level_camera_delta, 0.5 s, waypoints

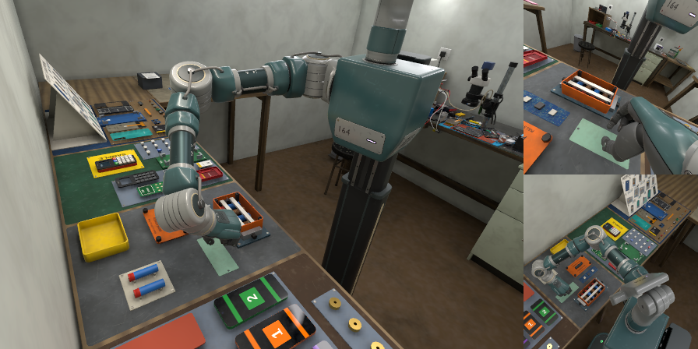R -65 540 568, -13 96 26, 84 -3 55, 6, tips 15 31 123, 16 61 124, 7 44 74, -10 40 66, -21 39 59. Base. Camera 591, 4 52 85, 100 -8 0

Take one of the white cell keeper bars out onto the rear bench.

R520476593490501482494t500500501i500501502m499500501r500501501l500500500 B500500500
